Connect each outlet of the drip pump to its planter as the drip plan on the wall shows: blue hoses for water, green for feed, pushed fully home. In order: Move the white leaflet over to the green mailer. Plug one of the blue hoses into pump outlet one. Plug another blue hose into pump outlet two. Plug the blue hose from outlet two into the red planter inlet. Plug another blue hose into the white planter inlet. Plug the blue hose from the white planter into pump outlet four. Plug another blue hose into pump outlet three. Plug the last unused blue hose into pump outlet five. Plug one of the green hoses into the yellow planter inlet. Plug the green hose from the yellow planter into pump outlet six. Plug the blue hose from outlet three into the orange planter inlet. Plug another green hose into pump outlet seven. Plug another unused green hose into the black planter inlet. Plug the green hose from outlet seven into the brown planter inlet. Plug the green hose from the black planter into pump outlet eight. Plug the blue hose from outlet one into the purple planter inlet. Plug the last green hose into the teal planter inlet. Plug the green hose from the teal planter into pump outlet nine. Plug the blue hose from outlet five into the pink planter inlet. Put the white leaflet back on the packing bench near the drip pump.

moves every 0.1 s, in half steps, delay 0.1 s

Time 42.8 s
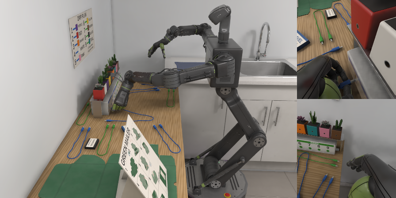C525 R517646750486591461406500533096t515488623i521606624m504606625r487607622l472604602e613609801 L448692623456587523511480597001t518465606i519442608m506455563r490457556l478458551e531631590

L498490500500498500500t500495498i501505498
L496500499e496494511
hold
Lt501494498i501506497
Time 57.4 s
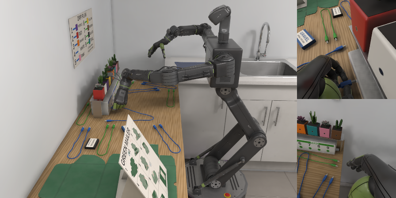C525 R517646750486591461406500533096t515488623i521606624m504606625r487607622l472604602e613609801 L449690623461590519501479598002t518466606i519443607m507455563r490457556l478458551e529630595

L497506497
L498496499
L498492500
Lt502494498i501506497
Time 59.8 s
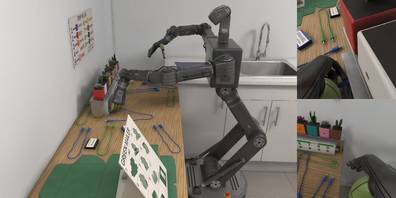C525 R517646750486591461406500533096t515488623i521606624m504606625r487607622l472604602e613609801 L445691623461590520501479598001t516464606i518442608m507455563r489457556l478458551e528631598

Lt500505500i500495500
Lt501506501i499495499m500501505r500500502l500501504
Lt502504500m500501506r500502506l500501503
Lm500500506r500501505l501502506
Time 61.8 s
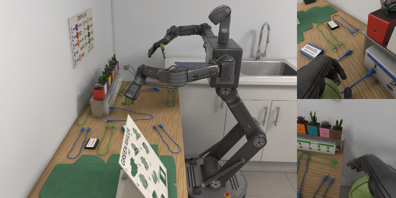C525 R517646750486591461406500533096t515488623i521606624m504606625r487607622l472604602e613609801 L471678620462589524538491592009t517470606i518436608m507456574r490460566l479461559e540621569

L582474463487548505500e570484414
L570484447490550502500e591494405
L556490432496552501500e609500405
L548498423500552500500e623506412
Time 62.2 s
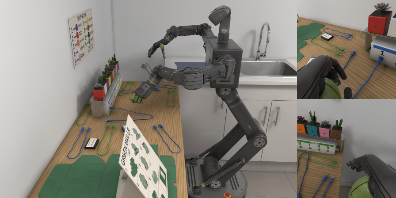C525 R517647750486591461406500533096t515488623i521606624m504606625r487607622l472604602e613609801 L486675610470591530569499572009t517470606i518436608m507456574r490460566l479461559e559620550

L543500420500552500500
L546504422500552500500
L544500424500550500500
L542498425500548500500
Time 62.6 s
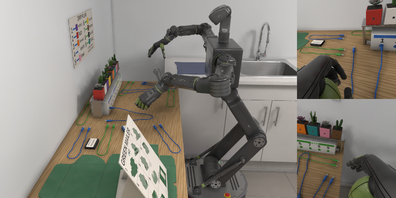C525 R517646750486591461406500533096t515488623i521606624m504606625r487607622l472604602e612608801 L496675594484590540591498541009t517470606i518436608m507456574r490460566l479461559e586622537

L539498429500548502500
L536498432500546502500
L534502435500544500500
L534508435500544500500
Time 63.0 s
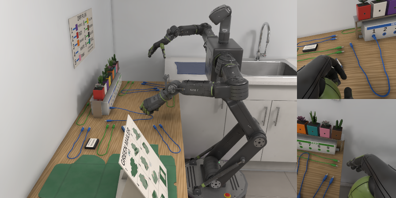C525 R517646750486591461406500533096t515488623i521606624m504606625r487607622l472604602e612608801 L504675579497590543600499509009t517470606i518436608m507456574r490460566l479461559e601623534

L534520441500542500500
L527550457500532502500
L517568476500522502500
L508544490
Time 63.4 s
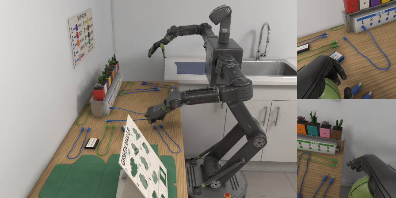C525 R517646750486591461406500533096t515488623i521606624m504606625r487607622l472604602e612608801 L510685569507590543599500485009t517470606i518436608m507456574r490460566l479461559e603624534

hold
L500498500
hold
L502498501
L501504506t500502500i500498500
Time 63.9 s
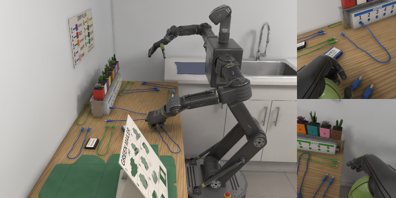C525 R517646750486591461406500533096t515488623i521606624m504606625r487607622l472604602e612608801 L510687568507590543599500484009t517470606i518436608m507456574r490460566l479461559e602624534

L500522518500498500500
L498536527498496499500
L499536521
L500526510
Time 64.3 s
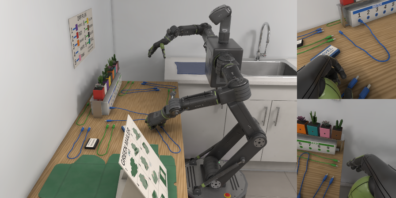C525 R517646750486591461406500533096t515488623i521606624m504606625r487607622l472604602e612608801 L510692572507590542599499485012t517472606i518434608m507456574r490460566l479461559e600624535

L500518508
L496512511
L497510515
L497508513
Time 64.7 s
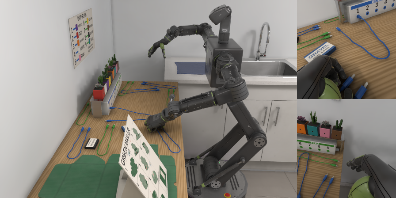C525 R517646750486591461406500533096t515488623i521606624m504606625r487607622l472604602e612608801 L509696574507590542599499485012t517472606i518434608m507456574r490460566l479461559e597624535

hold
hold
hold
Lt500498501i500502501
Lt500495501i500504501
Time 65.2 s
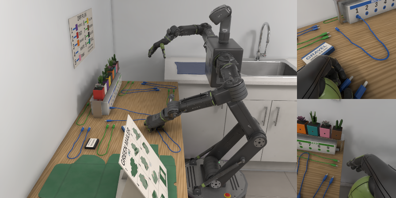C525 R517646750486591461406500533096t515488623i521606624m504606625r487607622l472604602e612608801 L509697575507590542599499486012t517472606i518434607m507456574r490460566l479461559e597624535

Li500505500
Lt500496500i501505500
Li501505500
Lt499498500i500505500
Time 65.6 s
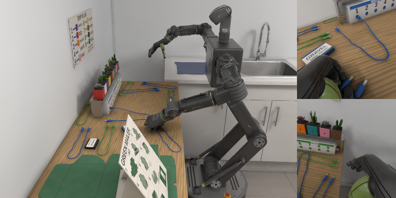C525 R517646750486591461406500533096t515488623i521606624m504606625r487607622l472604602e612608801 L509697575507590542599499486005t518469606i518440608m507456574r490460566l479461559e597624535

Lt500501499i500501499
Lt500495498i501505498m500500499r500500499l500500499
Lt501490496i502509496m500500497r500500497l500500497
Lt501488496i502510495l501500497
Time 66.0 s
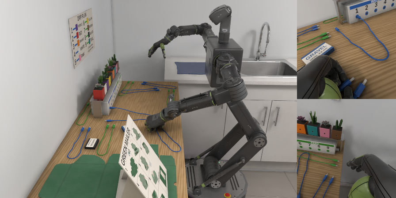C525 R517646750486591461406500533096t515488623i521606624m504606625r487607622l472604602e612608801 L508697575507590542599499486003t518468606i519443607m507456573r490460565l479461559e597624535

L502502501i501509495m500500497r500500497
L502494500i501510495m500500497r500500497l501499498
L501482498t501490496m500500497l500500498
L501468496t501492497i502508496m500500497r500500497l500500498
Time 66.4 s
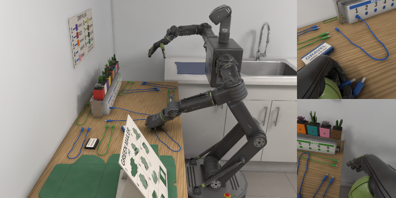C525 R517646750486591461406500533096t515488623i521606624m504606625r487607622l472604602e612608801 L509696575507590542599499486001t518466606i519444607m507456569r490460561l479460555e597624535

L503458497t500495498i501506497m500500497r500499497l500500498
L497446507502494500500t500496498m500500497l500499498
L488438521502486500500i501505497m500500497r500499498l500499498
L476454538501474496500m500500497r500499498
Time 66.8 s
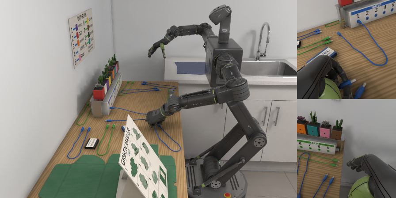C525 R517646750486591461406500533096t515488623i521606624m504606625r487607622l472604602e612608801 L508686576506590543599499489001t517466606i518443608m507456565r490459558l478460553e600623534

L467482553503464493500t501495498i501506497m500499498l500499499
L461498562505458495500t501493497i501508496r500499499l500499499
L459502563505458495500t501492496i501509495r500499499
Re500502500 L459502563503456495500t502491496i502510495r500499499e431492514
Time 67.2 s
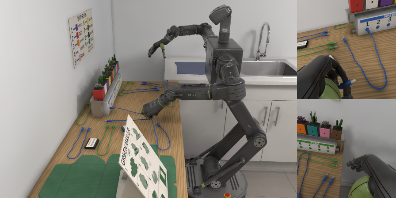C525 R517646750486591461406500533096t515488623i521606624m504606625r487607622l472604602e612608801 L500683587498589546599495515002t517466606i518443608m507455563r490458556l478458551e591623536

L458502565503452495500t502490495i502510494
L454500568505450495500t502491496i502509495
L455506570504450493500t502490495i502510494
L455504570503450495500i502511494
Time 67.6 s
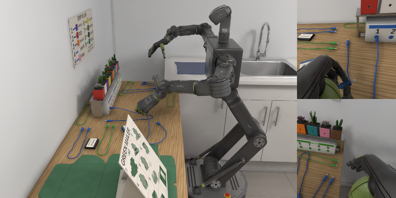C525 R517646750486591461406500533096t515488623i521606624m504606625r487607622l472604602e612608801 L490684602486588545587489548001t517466606i519444608m507455563r490457556l478458551e571622542

L455504572503450495500e393498568
L455502572505450495500e395496578
L455502570504450493500t501491496i502510495e401498589
L457504570504450493500t501490495i502511494e410502597
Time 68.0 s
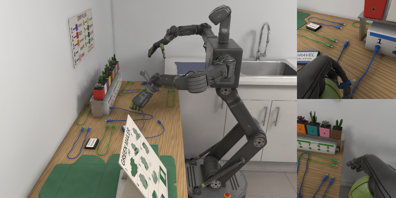C525 R517646750486591461406500533096t515488623i521606624m504606625r487607622l472604602e612608801 L479685617474588540564484576001t517465606i519444608m507455563r490457556l478458551e549622559

L455504572503450495500
L452504569503452495500t502490495
L449512553503460495500
L444518533501470498500
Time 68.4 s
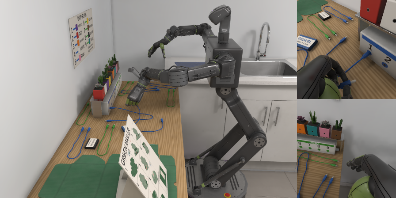C525 R517646750486591461406500533096t515488623i521606624m504606625r487607622l472604602e612609801 L468687632466589531532480593001t517465606i518444608m507455563r490457556l478458551e534624581

L442520515502478500500
L450520505500484500500e481514560
L471510499
L493500497500498502500
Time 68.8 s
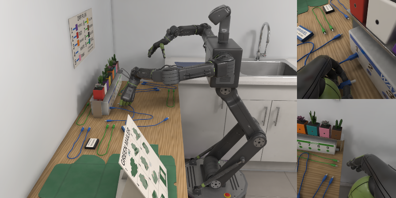C525 R517647750486591461406500533096t515488623i521606624m504606625r487607622l472604602e613609801 L457692636462589525517480596001t517465606i519444608m507455563r490457556l478458551e530628593

Lt502491496i502509494
Lt501495498i501506496
L497498497t502496499i501505497
L487498499500494500500
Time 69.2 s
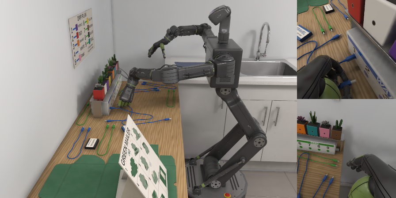C525 R517646750486591461406500533096t515488623i521606624m504606625r487607622l472604602e613609801 L456692635462589526517479596001t517466606i518443608m507455563r490457556l478458551e530628593

L480498501500486498500
L476496502500484498500t501495498
L478496501500486498500
L485496499
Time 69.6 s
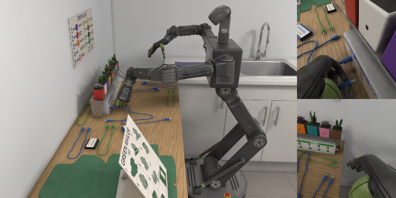C525 R517646750486591461406500533096t515488623i521606624m504606625r487607622l472604602e613609801 L451692636461589522507479598002t517466606i519443608m507455563r490457556l478458551e528629601

L491496498
L496490499
L498488500
L498496499t502494497i501507496
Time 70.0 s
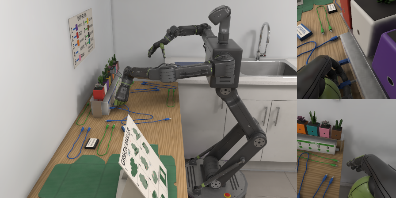C525 R517646750486591461406500533096t515488623i521606624m504606625r487607622l472604602e613609801 L449691636461590521505479598002t517466606i519443608m507455563r490457556l478458551e528629603

L499508496t501495498i501506497
L498504499500498500500
L496496499t501494498i501506497
Lt501493497i501507496
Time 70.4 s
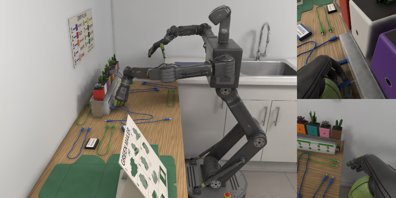C525 R517646750486591461406500533096t515488623i521606624m504606625r487607622l472604602e613609801 L449691636461590520504480598002t517466606i519444608m507455563r490457556l478458551e528629604

L500496498t502492497i502508496
Lt502491496i502509495
Lt503490495i502511494
Lt502489494i501512493
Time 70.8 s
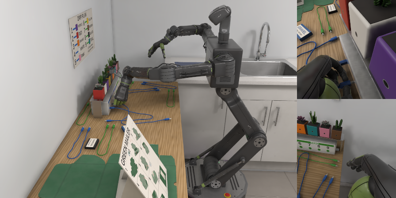C525 R517646750486591461406500533096t515488623i521606624m504606625r487607622l472604602e612609801 L448691636461590520504480598001t516465606i520443608m507455563r490457556l478458551e528629604

L498496500500498500500t503486493i502514491
L493496504500494500500t504479487i502521485r500500501
L491496506500488502500t505477485i502523483r499500500
L491498504500488502500t506477485
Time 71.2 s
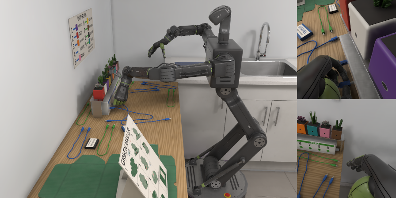C525 R517646750486591461406500533096t515488623i521606624m504606625r487607622l472604602e613609801 L448691636460590519501480598001t515465606i518444608m507455563r490458556l478458551e527630608

L488498503502492500500
L486498501r500499500
L486496501500500502500i506523482
L484496502
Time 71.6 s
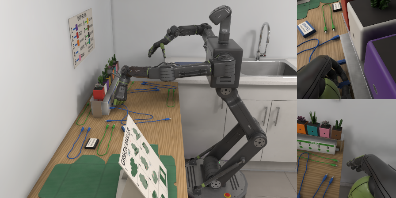C525 R517646750486591461406500533096t515488623i521606624m504606625r487607622l472604602e612608801 L447691637460590517495479598000t515464605i518443608m507455563r490457556l478458551e527630612

L480494503
L484494504
L487492505
L487490505
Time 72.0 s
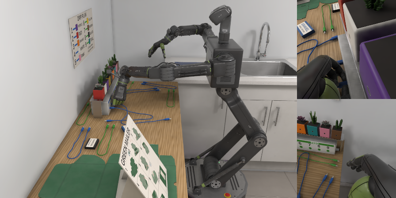C525 R517646750486591461406500533096t515488623i521606624m504606625r487607622l472604602e612609801 L446691637459590517495479598000t514464605i518443609m507455563r490457556l478458551e527631614

L489490505
L496492499500508502500
L503494495500512502500t505484491i504518489
L503494495500508500500t501495497i501506497
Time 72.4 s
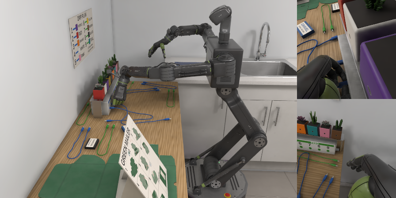C525 R517646750486591461406500533096t515488623i521606624m504606625r487607622l472604602e612609801 L446691637459589518499479598000t515464605i518443609m507455563r490457556l478458551e527630609

Lt499501500i500499500
Lt499503500i499496500
Lt500505500i499494500m500500501
Lt502507501i499493499m500501505r500500503l500501501
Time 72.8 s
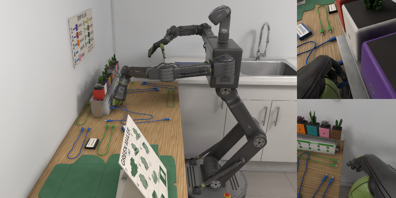C525 R517646750486591461406500533096t515488623i521606624m504606625r487607622l472604602e613609801 L446691637460590519501480598004t514466606i518440609m507455563r490457556l478458551e527630609

Lt503503500i500496499m500502507r500502506l501502505
Li500499499m500502508r500501504l501501504
L505496497500502500500t502499500m499500506r500502505l501501506
L512494497500506502500e502490481
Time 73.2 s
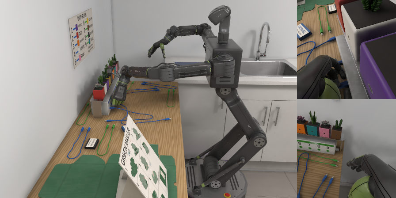C525 R517646750486591461406500533096t515488623i521606624m504606625r487607622l472604602e613609801 L446691637460590519501479598009t517471606i518435608m507457571r490458561l478460555e527630608

L518492496501508504500m500499502r500502503l501501503e500488471
L519490495501510504500r500500502l500500502
L518492496500510502500m500500501r500500502l500500501
L510492498
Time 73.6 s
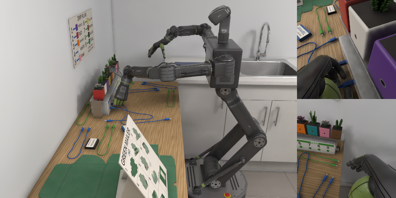C525 R517646750486591461406500533096t515488623i521606624m504606625r487607622l472604602e613609801 L449689636459589522508479598009t517470606i518435608m506456574r490460565l479461559e528627601

hold
L502498500
hold
L510494498500502500500
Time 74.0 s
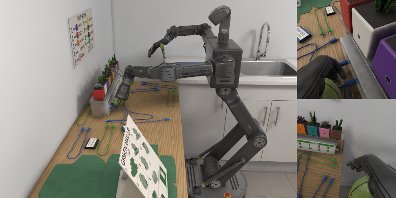C525 R517646750486591461406500533096t515488623i521606624m504606625r487607622l472604602e613609801 L450689636460589522509479597009t518470606i518435608m506456574r490460566l479461559e528627601

L536480494498508500500
L564464491497518503500
L584458489489530505500e523466421
L596458488483540506500e529460419
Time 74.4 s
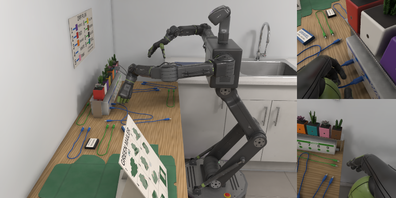C525 R517646750486591461406500533096t515488623i521606624m504606625r487607622l472604602e613609801 L459684636461589524519482597009t518470606i518435608m506456574r490460566l479461559e531622588

L596460488481546506500e532464425
L589466484481548506500e537470428
L575476477486548503500e544480424
L561484471492550502500e552488422
